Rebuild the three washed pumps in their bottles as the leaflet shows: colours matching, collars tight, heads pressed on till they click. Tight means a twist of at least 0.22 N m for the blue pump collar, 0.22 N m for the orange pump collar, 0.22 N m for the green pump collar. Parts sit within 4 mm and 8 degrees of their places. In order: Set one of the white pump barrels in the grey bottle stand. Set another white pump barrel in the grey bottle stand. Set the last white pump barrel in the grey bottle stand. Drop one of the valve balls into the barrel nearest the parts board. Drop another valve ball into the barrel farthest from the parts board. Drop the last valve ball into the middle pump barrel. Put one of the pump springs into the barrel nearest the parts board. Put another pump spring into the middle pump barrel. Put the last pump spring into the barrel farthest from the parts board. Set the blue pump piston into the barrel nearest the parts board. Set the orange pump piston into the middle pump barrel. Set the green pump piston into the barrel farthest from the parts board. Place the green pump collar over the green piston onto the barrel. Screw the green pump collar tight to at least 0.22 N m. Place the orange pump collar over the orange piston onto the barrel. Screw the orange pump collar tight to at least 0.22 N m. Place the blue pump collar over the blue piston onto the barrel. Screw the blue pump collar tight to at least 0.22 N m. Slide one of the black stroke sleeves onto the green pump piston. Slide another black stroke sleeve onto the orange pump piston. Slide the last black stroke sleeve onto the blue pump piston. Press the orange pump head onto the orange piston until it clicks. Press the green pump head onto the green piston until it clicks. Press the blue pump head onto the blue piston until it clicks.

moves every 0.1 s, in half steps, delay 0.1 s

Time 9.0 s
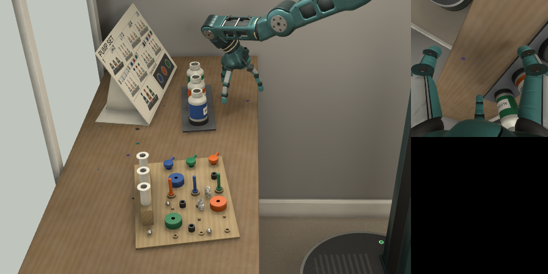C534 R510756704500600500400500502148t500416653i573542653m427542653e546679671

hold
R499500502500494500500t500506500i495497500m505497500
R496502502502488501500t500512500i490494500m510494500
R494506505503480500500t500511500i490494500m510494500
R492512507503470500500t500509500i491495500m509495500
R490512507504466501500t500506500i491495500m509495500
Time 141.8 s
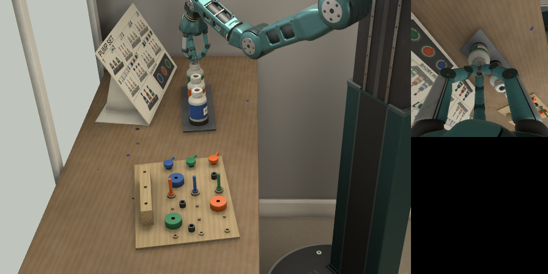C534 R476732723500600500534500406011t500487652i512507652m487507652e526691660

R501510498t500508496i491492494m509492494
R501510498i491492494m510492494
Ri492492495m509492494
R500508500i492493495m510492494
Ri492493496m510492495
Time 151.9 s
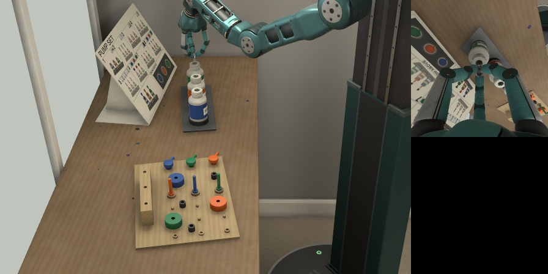C534 R475729722500600500534500406011t500487652i512507652m487507652e525691660

R497520498i491492494m509491494
R498522499i491492494m509491494
R500516500i491492494m509491494
Ri491492495m508492495
Ri491492495m508492495
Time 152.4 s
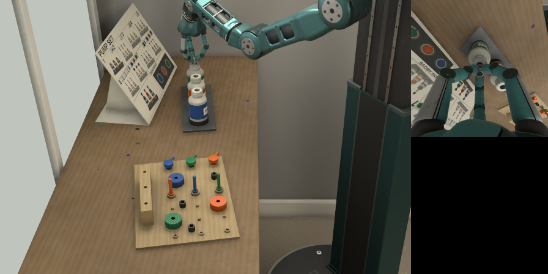C534 R474732722500600500534500406010t500487652i512507652m488507652e525691659

R500508500i491492495m508492495
Ri491492495m508492495
Ri491492495m508492495
R501506498i491492495m508492495
R500500500i491492495m508492495
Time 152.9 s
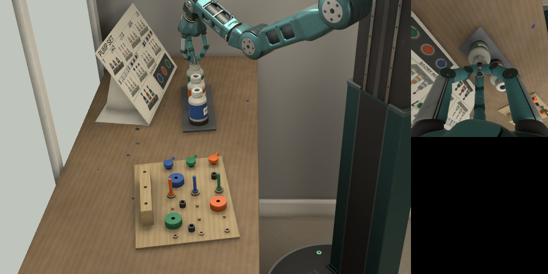C534 R475732722500600500534500406011t500487652i512507652m488507652e525691659

R500496500i491492494m508492495
R503494500i491492495m508492495
R506494499t500505498i494494497m505494497
R506504499i494494497m505494497
R504512498i494494496m505494497
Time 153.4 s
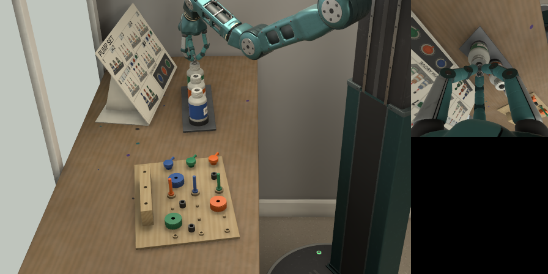C534 R475732722500600500534500406011t500487652i512507653m487507652e525692659

R501510498i494494496m505494497
Rt500506497i494493496m506493496
Rt500507497i493493496m507492496
Rt500508496i491492495m508492495
Ri491492494m508492495
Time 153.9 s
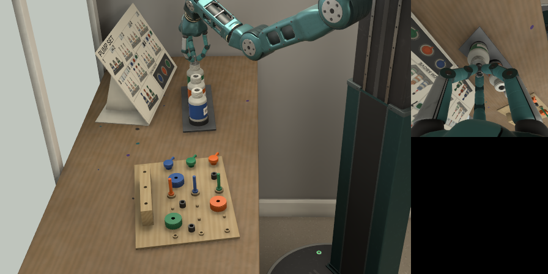C534 R475732722500600500534500406011t500487652i512507652m487507652e526692659

Ri491492494m508492495
R500504500i491492494m508492495
R499496502i491492495m508492495
R500492503i491492495m508491495
R500502503i491492495m508491495
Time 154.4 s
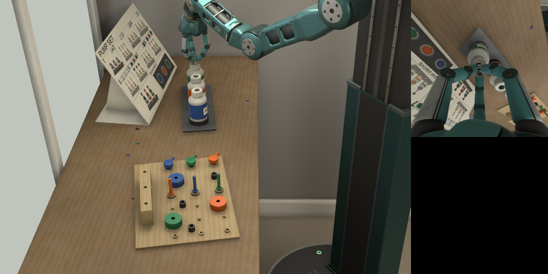C534 R475732722500600500534500406011t500487652i512507652m487507652e525692660

R500512500i491492494m508492495
Ri491492494m508491495
R500502500i491492494m508491495
Ri491492495m508491495
Ri491492495m508491495
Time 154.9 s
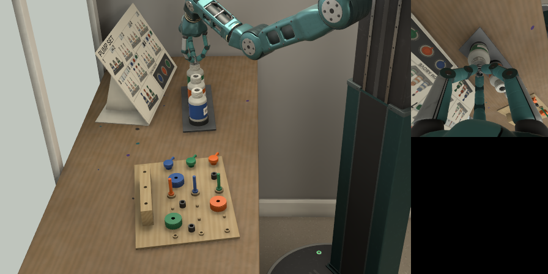C534 R475733722500600500534500406011t500487652i511507652m487507652e526692660

Ri491492495m508491495
Ri491492494m508491494
Ri491492494m508491494
R500498500t500508496i491492494m508491495
R500496500i491492494m508491495
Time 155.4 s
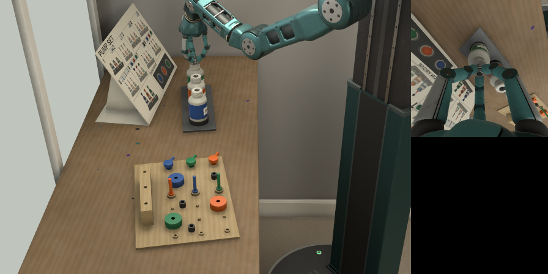C534 R475733722500600500534500406011t500487652i511507652m487507652e526692660

R498496499i491492494m508491495
R498498499i491492495m509491495
R498502499i491492495m509491495
R500504500i491492495m509491495
Ri491492494m508491494
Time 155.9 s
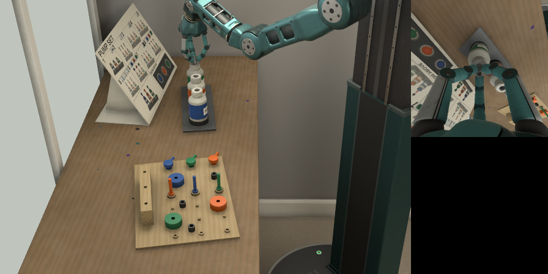C534 R475733722500600500534500406011t500487652i512507652m487507652e525692659

Ri491492494m508491494
Ri491492494m508491494
Ri491492494m508491495
R500502497i491492494m508491495
R500510497i491492494m508491495
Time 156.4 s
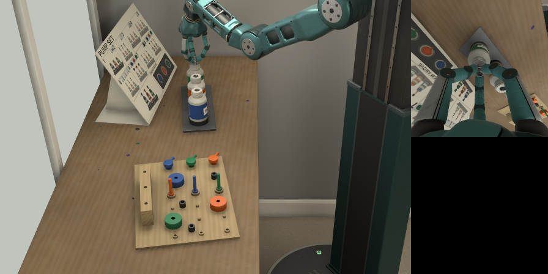C534 R475733722500600500534500406011t500487652i512507652m487507652e526692659

R500514500i491492494m508491495
R500510500i491492494m508491495
R500504500t500505498i494495497m506494497
Rt500501499i499499499m501499499
Rt500499500i501500500m499500500
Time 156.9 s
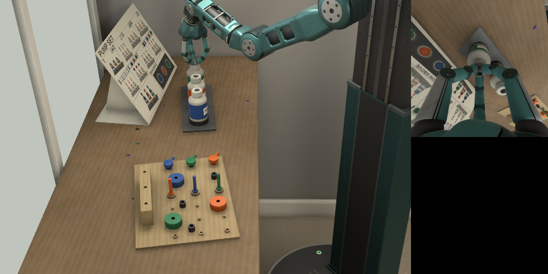C534 R475735722500600500534500406012t500487652i512507652m487508652e526692659

Rt500499500i501501500m499501500
Rt500498500i502501500m499501500
Rt500498500i502501500m498501500
Rt500497500i503502500m497502500
hold
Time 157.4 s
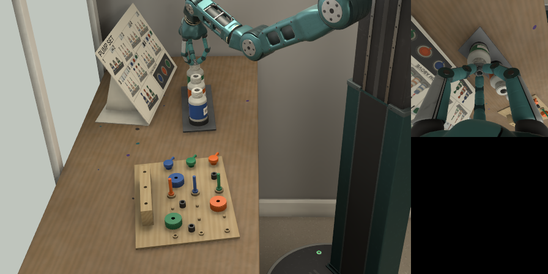C534 R475735722500600500534500406016t500484652i514508652m485509652e526692659

Rm498501500
Rm500500499
Rm501499500
hold
Ri502501500
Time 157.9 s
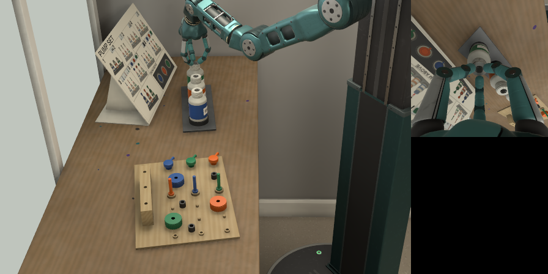C534 R475735722500600500534500406020t500482652i515509652m484509652e526692659

hold
hold
Ri500500501
R501494496i498499500m501499500
R500476487500498500500t500503499i497498499m504498499
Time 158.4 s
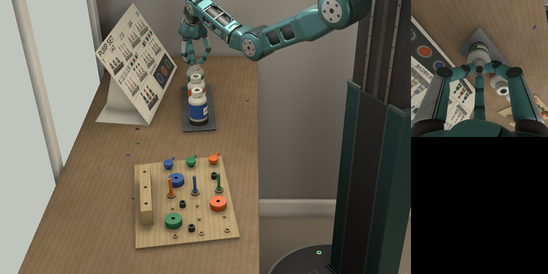C534 R475735722500600500534500406021t500482652i517510652m484509652e526692659

R500464470500494500500t500500501i499500500m500500501
R500470436500486500500t500501500i498499500m501499500
R501482408500478500500t500499501i500500501m499501501
R500492396500476500500
R500500396498476499500
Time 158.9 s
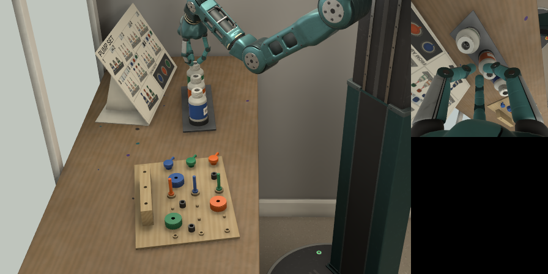C534 R475729703499600501547501412018t500483653i515509653m485509653e528703649

R500504396498476499500
R500506396498476499500
R499506397498476499500
R497506396498476499500
R499506397498476499500
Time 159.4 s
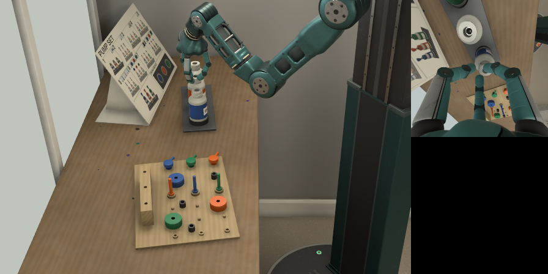C534 R475730675500600501566501425018t500483653i515509653m485509653e531713634

R500508396498476499500
R499510397498478499500
R499510397498478499500
R499510397498476499500
R499512397500476500500
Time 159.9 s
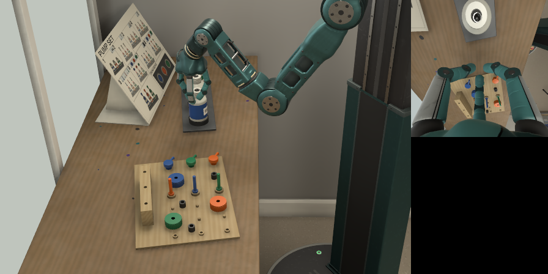C534 R475732646500600501581500441018t500483653i515509653m485509653e535719621

R498514399499476502500
R498514399497476500500
R498514399498476499500
R499514397498476499500
R499514397498476499500
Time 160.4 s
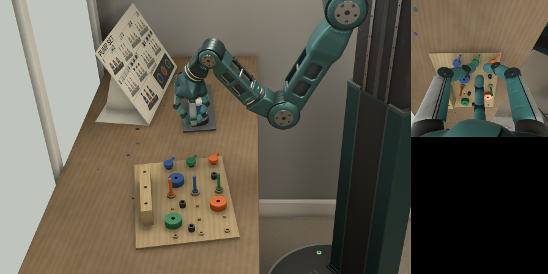C534 R474736617500600501592500462018t500483653i515509653m485509653e540722609

R498514399499476502500
R498514399499476502500
R499516400498476499500
R498522402498478499500
R498526412499480502500
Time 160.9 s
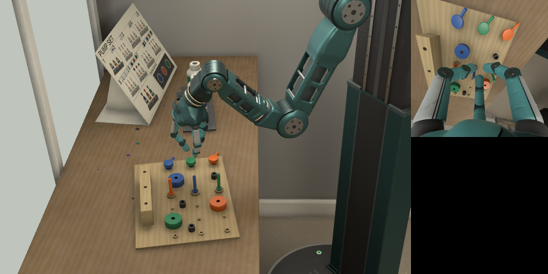C534 R474740592500600501598500481018t500483653i515509653m485509653e542723601

R500528440499486502500
R500526470498492499500
R500518487
R499508494
R501504498499500502500
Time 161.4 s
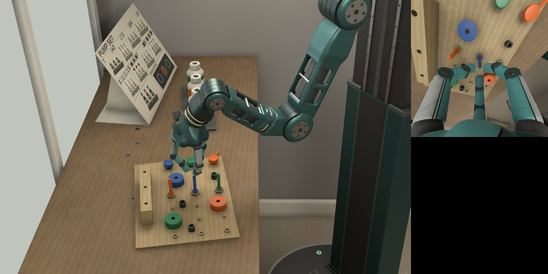C534 R474746580501600500600500491018t500483653i515509653m485509653e544723597

hold
R500500500
hold
hold
R501514498
R504528498
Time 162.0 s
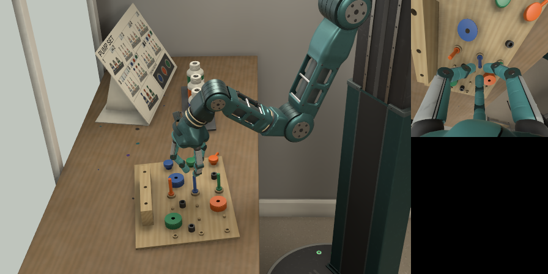C534 R474747580500600500600500491018t500483653i515509653m485509653e545724597

R504536498
R500536500
R500530500
R500522500
R500516500
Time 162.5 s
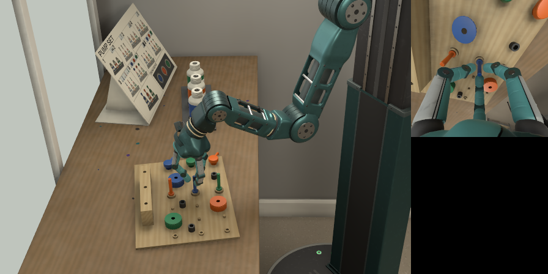C534 R474756580500600500600500491018t500483653i515509653m485509653e549725599

R500512500
hold
hold
Rt500503500i497498500m503498500
Rt500506500i495497500m505497500
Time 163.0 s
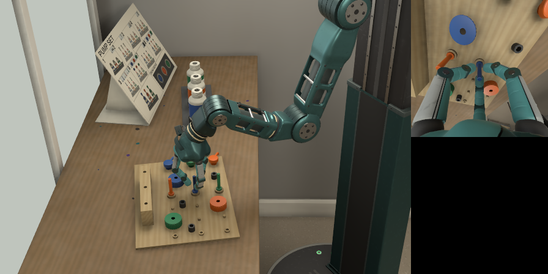C534 R474758580500600500600500491017t500483653i515508653m485508653e549726599

hold
Rt500506500i495497500m505497500
Rt500506500i495497500m505497500
Rt500501499i499499499m502499499
Rt500510494i487492491m513492491
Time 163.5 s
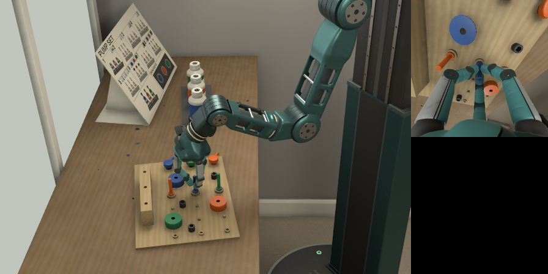C534 R474758580500600500600500491006t500490654i510506654m490506654e549726599

R500502500t500519487i476486481m525486481
Rt500526483i469482473m531482473
hold
Rt500524484i470483475
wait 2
R500476507500502500500
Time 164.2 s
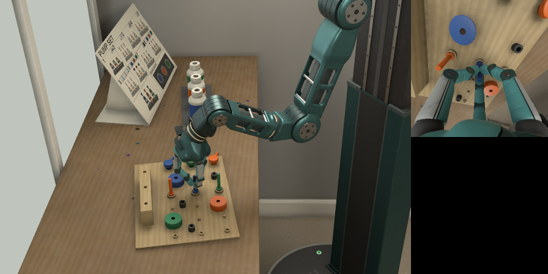C534 R474758580500600500600500491002t500491652i508505652m492505652e549726599

R500454520500504500500
R501448553500514500500
R502450581500522500500
R503456597501526498500
R503464600501528498500
